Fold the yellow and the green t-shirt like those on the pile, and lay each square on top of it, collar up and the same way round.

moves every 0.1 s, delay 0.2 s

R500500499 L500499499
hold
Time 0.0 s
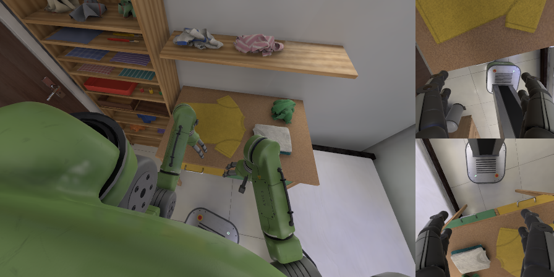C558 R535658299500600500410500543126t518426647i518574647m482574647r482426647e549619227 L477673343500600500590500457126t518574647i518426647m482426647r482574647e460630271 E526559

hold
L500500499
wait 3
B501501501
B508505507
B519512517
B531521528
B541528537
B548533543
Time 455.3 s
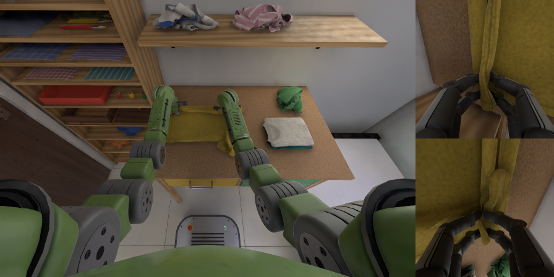C557 R536675409525585547500452588000t519489645i518505643m482507644r482492645e537625304 L449676418501588548500548412000t518511646i518497642m482492644r482507644e449618310 E500557

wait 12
Lt500476486
hold
hold
hold
hold
hold
Rt499522488i500474484m500472483r500530482 Lt500477487i500523486m500529482r500472482
Rt499514493i500485492m500482491r500519490 Lt500485493i500513494m500518491r500482491
Rt499501499i500502501m500500499r500501499 Lt500499498i500495502m500501499r500500499
Rt499493501i500513503m500510502r500491501 Lt500507500i500485504m500490502r500510502
Rt499492501i500514503m500511502r500490501 Lt500508500i500484505m500489502r500511502
Ri500513503m500511503r500490502 Li500487503m500489502r500510502
Ri500505501m500504501r500496501 Lt500502501i500495501m500496501r500504501
Rt500500501 Li500499500
Rt500496500i500504500m500504500r500496500 L501498498t500504500i500496500m500495500r500505500
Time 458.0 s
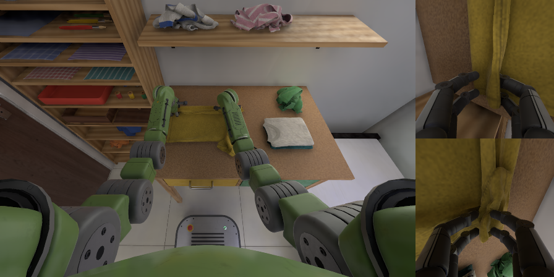C557 R536675409525585547500452588022t518481646i518519647m482519647r482481647e537625304 L449676418500588548500548412022t518519647i518481646m482481646r482519646e449618310 E500557

R500496497t500493500i500507500m500507500r500493500 L501496496t500507500i500494500m500493500r500507500
R500495495i500506500m500506500 L500495495
R500496496 L500496496
R501498495499500501500t500497500i500503500m500503500r500497500 L500497496499500500500t500503500i500496500m500497500r500503500
R501497487497499503500i500503500m500503500r500497500e503506495 L501499489497500500500m500497500r500503500
R501495478495498504500r500498500e505509491 L501499481495500500500
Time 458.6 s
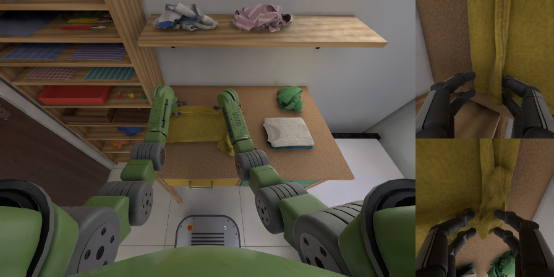C557 R536673408525585547500452588034t518475647i518525647m482525647r482475647e537625303 L449675417500588548500548412034t518525647i518475646m482475646r482525647e449619309 E500557

R501494474493497505500e505507492 L501498475493500500500
R501492474492498504500t500499500i500501500m500501500r500499500e505504495 L500496474492500500500t500501500i500499500m500499500r500501500
R501493474492498504500e504503496 L499497474492500500500
R502491477493498504500t500498500i500502500m500502500r500498500e505502496 L498496477493500500500t500502500i500498500m500498500r500502500e500506494
R504487480495499505500e506501496 L498491479495500500500e499507493
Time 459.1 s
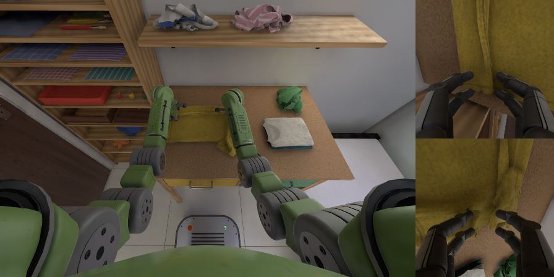C557 R536671397517591538500461592040t518472647i518528647m482528647r482472647e539630298 L449674406500592539499539408040t518528647i518472647m482472647r482528647e449622304 E500557

R506483481497499505500t500498500i500502500m500502500r500498500e504501499 L497487480t500502500i500498500m500498500r500502500e499504492
R508478482498499505500 L497481481498499500500
R509477483498499505500t500498500i500502500m500502500r500498500 L497479482498500500500t500502500i500498500m500498500r500502500
R510476483498499504500i500502500r500498500 L497477482498500500500
R510477484497498504500t500497500i500503500m500503500r500497500 L496477482497500500500t500502500i500497500m500497500r500503500
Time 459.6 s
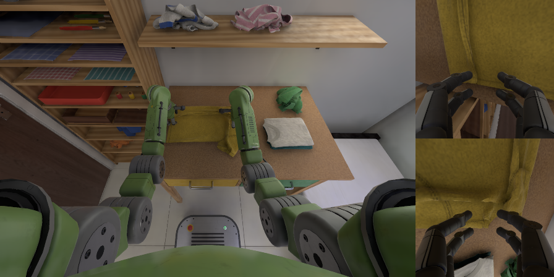C557 R539663387508594533500467594044t518470647i518530647m482530647r482470647e543632294 L448669395500594533500533406045t518530647i518470647m482470647r482530647e449625298 E500557

R510479483497498505500t500498500m500502500r500498500 L495479482t500502500i500498500m500498500r500502500
R511482482498499505500t500498500i500502500m500502500r500498500 L495481482498500500500t500502500i500497500m500498500r500502500
R512484481498499504500 L494483480498500499500i500498500
R512486481498499503500t500498500i500502500m500502500r500498500 L494484478498500498500t500502500i500498500m500498500r500502500
R512487480498499502500 L493485478498501497500
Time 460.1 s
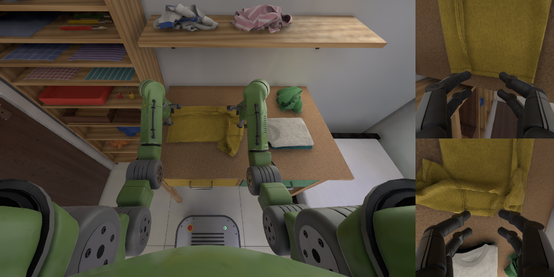C557 R544653378500595530500470595050t518467647i518533647m482533647r482467647e547630291 L446658386500595530500530405051t518533647i518467647m482467647r482533647e448624293 E500557

R512488479498500502500t500498500i500502500m500503500r500498500 L493486478498501497500t500502500i500498500m500497500r500503500
R513489479498500503500i500502500m500502500r500498500 L492487477498501497500m500498500r500502500
R515490479498499503500t500498500i500502500m500502500r500497500 L493488476498501497500t500502500i500498500m500498500r500502500
R516491478498499502500i500502500r500498500 L492489476498500498500
R516492477498500502500t500498500i500502500m500502500r500498500 L492489475498500498500t500502500i500498500m500498500r500502500
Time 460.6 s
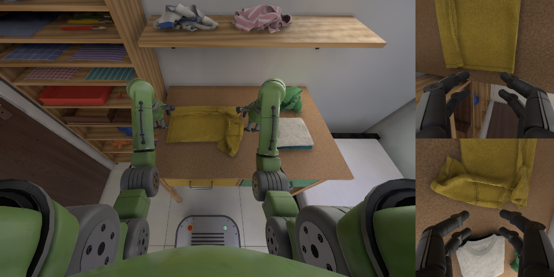C557 R550647368495596528500472596055t518464647i518535647m482536647r482465647e551628285 L442651374506596528500528404055t518535647i518465646m482464646r482536647e445623286 E500557

R516493477498500503500i500502500 L492490474498501497500i500498500
R514495480498499503500 L493491477498501497500
R508498488 L495495487
R503499496 L498498496
Re498489493
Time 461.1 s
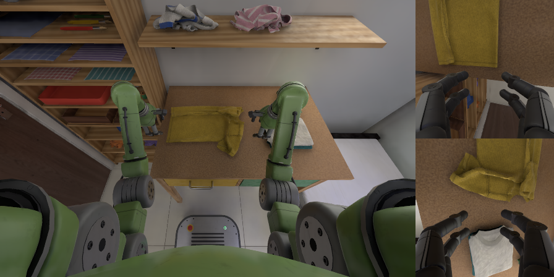C557 R558643357490596525500475597059t518462647i518538647m482537647r482463647e553626278 L439646363510596526500526403059t518538647i518462646m482463646r482537646e444621280 E500557

Re498489493
hold
hold
R499499497 L500499497
hold
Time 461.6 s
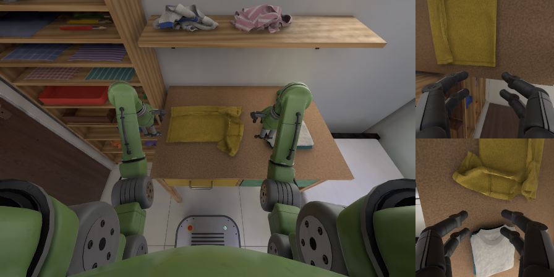C557 R558643357490596525500475597059t518462647i518538647m482537647r482463647e554625278 L438646362510596525500525403059t518538647i518462646m482463646r482537646e444621279 E500557

hold
R500499499
hold
Rt500499500i500501500m500501500r500499500
R497502502500496499500 L501501499500504502500
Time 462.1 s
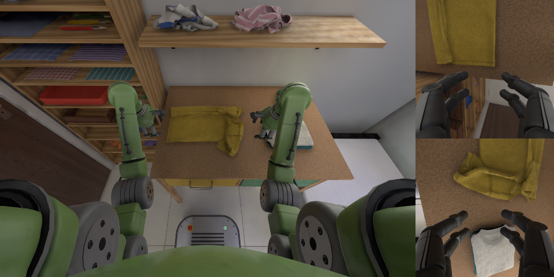C557 R558643357490596525500475597059t518462647i518538647m482537647r482463647e553625278 L438646362510596525500525403059t518538647i518462646m482463646r482537646e444621279 E500557

R493505506500490497500 L502504500499510505500
R490506509499487495500t500499500i500501500m500502500r500498500e497499510 L503506501498513507500
R489507510499486495500r500499500e496496508 L503506502499514508500
R490507509499485495500t500498500i500502500m500502500r500498500e496496507 L503506502499514508500
R490507508500485496500t500499500i500501500m500501500r500499500e496497507 L503505501499514507500
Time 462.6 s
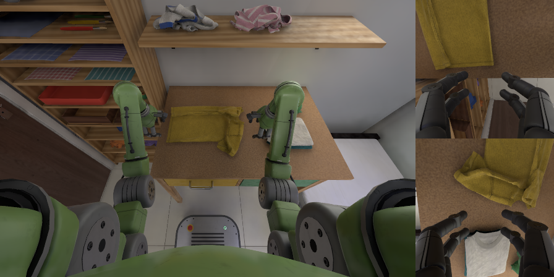C557 R554646360492597522483477596061t518461647i518539647m482539646r482461647e552625281 L439648363505597522481522404059t518538647i518462646m482463646r482537646e445622281 E500557

R490506508500486496500t500498500i500502500m500502500r500498500e496498507 L503505500499514507500
R490507508500486496500t500499500m500501500e495499508 L503506500499514507500e502503503
R490508508500486495500t500498500i500502500m500502500r500498500e498499505 L504506501499514508500e505504504
R489508508500486495500t500499500m500501500 L504505501499513508500
R489508508499486495500t500498500i500502500m500502500r500498500 L504506501499513507500
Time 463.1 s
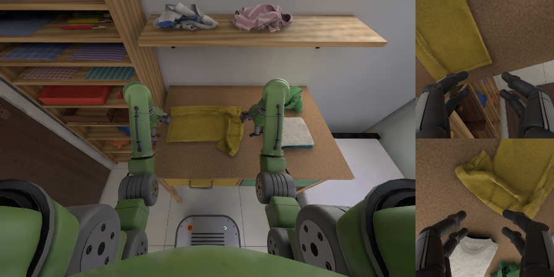C557 R549649365494598519456481588065t518459647i518541647m482541646r482459647e550623285 L441651364497598519455516412059t518538647i518462646m482463646r482537646e447624283 E500557

R489507508499486496500t500499500i500501500m500501500r500499500 L504505501499514507500
R489508507499486496500t500498500i500502500m500502500r500498500 L504505501499514508500
R489508506500486496500t500499500i500501500r500499500 L504505500498514508500
R489508506500485496500t500498500i500502500m500502500r500498500 L504505500498514507500
R489508506500485496500t500499500 L504505501499514506500
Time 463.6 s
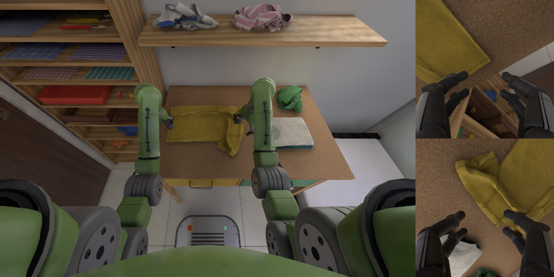C557 R544654369498599516434487574070t518457646i518543647m482543646r482457647e547623289 L442654365488598518432506426059t518538647i518462646m482463646r482537646e450627284 E500557

R489509506499485497500 L503506501500514505500
R489509506498485498500 L503506500500515502500
R489509506497485499500 L503506500500516500500
R489509506497485499500 L503505501500515500500
R489509506497485499500 L504505501500515500500
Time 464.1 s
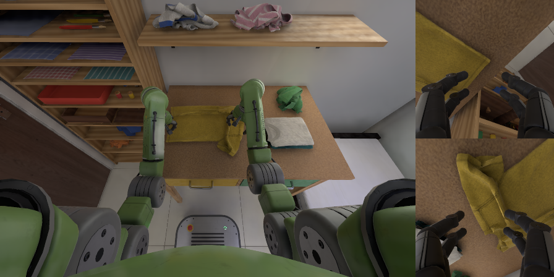C557 R538659373499599512415493553071t518456646i518544647m482544646r482456647e544624294 L444657366487597521415500448059t518538647i518462646m482463646r482538646e450630283 E500557

R489509505497485499500 L504505500500515500500
R489509505497485499500 L504505500501516500500
R489510505498484499500 L503505500501516500500
R489510505498484499500 L503505501500515500500
R489510504497485499500 L504505501500515500500
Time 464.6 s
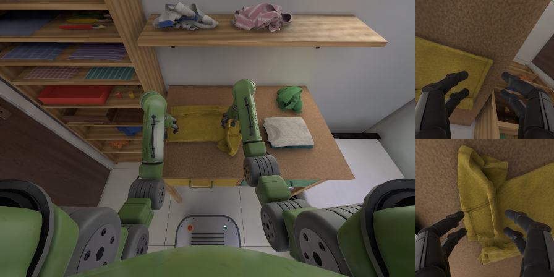C557 R532665377499600505404497527071t518456646i518544647m482544646r482456647e542623299 L446660366493597524403500474059t518538647i518462646m482463646r482538646e450633281 E500557

R489510504497485499500 L504505501500515500500
R489510504497485499500 L504505500500515500500
R492513503499489499500 L503503500500511499500
R497516501500495500500
R500516499 L500499499500501500500
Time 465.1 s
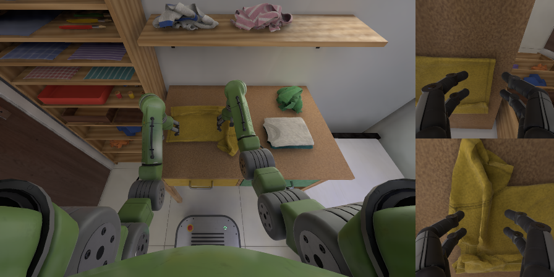C557 R526671379500600500400500501071t518456646i518544647m482544646r482456647e539622304 L448663367500597525400500499059t518538647i518462646m482463646r482538646e449634281 E500557

R501512499
R501509498
R500506498
R500503499
hold
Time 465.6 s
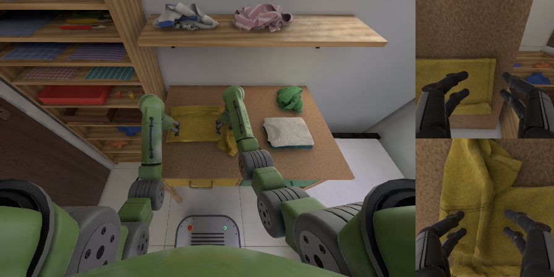C557 R526678379500600500400500500071t518456646i518544647m482544646r482456647e539624303 L448663367500597525400500500059t518538647i518462646m482463646r482538646e449634281 E500557

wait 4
L501499499
hold
hold
R500500499
Rt500497500i500503500m500503500r500497500
R502500499
R503500499
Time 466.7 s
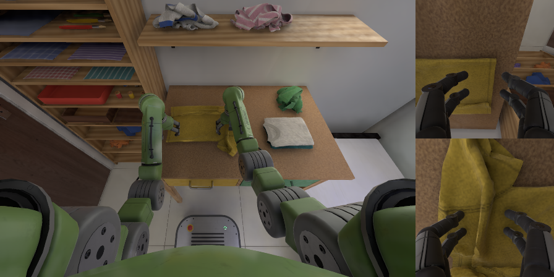C557 R526678379500600500400500500072t518456646i518544647m482544646r482456647e539624303 L448663367500597525400500500059t518538647i518462646m482463646r482538646e449634281 E500557

R503500498t500497500i500504500m500504500r500496500
R503499498i500503500m500502500r500497500
R504499499t500495500i500505500m500505500r500494500
R504499499t500498500i500502500m500502500r500496500
R503499499t500495500i500505500m500506500r500494500
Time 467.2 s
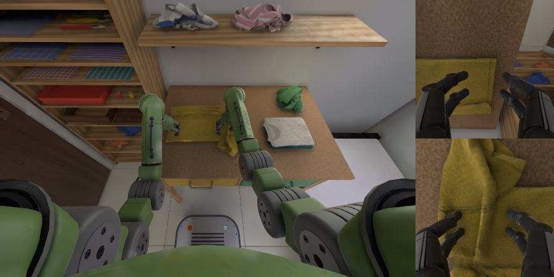C557 R527678379500600500400500500081t518451647i518549647m482548646r482452647e540624303 L448663367500597525400500500059t518538647i518462646m482463646r482538646e449634281 E500557

R503499499t500499500i500501500m500502500r500499500
R504499499t500494500i500506500m500506500r500494500
R504499499t500499500i500502500m500501500r500499500
R503499499t500494500i500506500m500506500r500494500
R503499499t500499500i500501500m500501500r500499500
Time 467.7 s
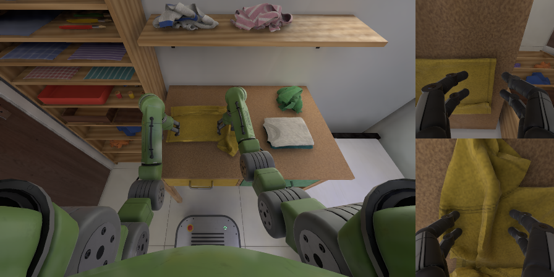C557 R529678379500600500400500500093t518445647i518555647m482555647r482446647e541624303 L448663367500597525400500500059t518538647i518462646m482463646r482538646e449634281 E500557

R504499499t500494500i500506500m500506500r500493500
R504499499t500499500i500502500m500501500r500498500
R503500499t500494500i500506500m500506500r500493500
R503500499t500498500i500502500m500502500r500498500
R503499499t500493500i500506500m500507500r500494500
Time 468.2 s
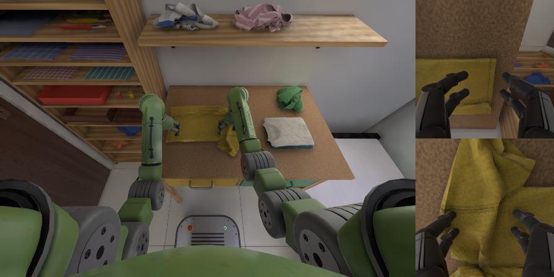C557 R531678379500600500400500500103t518441647i518560647m482559647r482441647e541625303 L448663367500597525400500500059t518538647i518462646m482463646r482538646e449634281 E500557

R503499499t500494500i500506500m500506500r500494500
hold
Rm500502500
hold
hold
